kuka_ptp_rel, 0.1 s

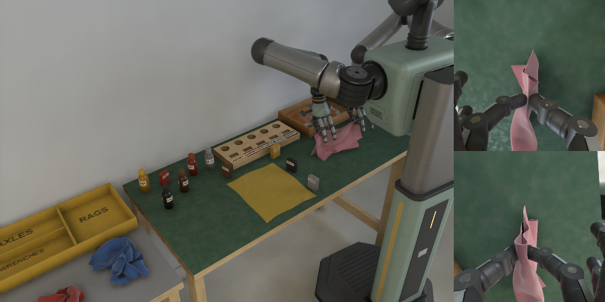R joints 103 20 -117 126 -64 5 16, 344 -77 123, -12 -1 -99, -99 7 12, 0, tips 0 -19 144, 23 77 145, 0 -1 144, -23 77 145. L joints 102 29 -117 126 -66 4 0, 366 113 124, -12 -2 -99, 99 -6 -11, 0, tips 0 8 144, 23 -78 145, 0 -10 145, -23 -77 145. Torso joints 776. Base. Camera -824 1104 1083, 75 -34 -57, -45 -89 -6

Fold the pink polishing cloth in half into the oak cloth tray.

R: PTP_REL {A1 -0.83, A2 -0.30, A3 -0.61, A4 -1.92, A5 0.35, A6 -0.26, A7 -1.58}
R: GRIP(0.1)
L: PTP_REL {A1 -0.87, A2 -0.31, A3 -0.51, A4 -1.97, A5 0.42, A6 -0.29, A7 -1.62}
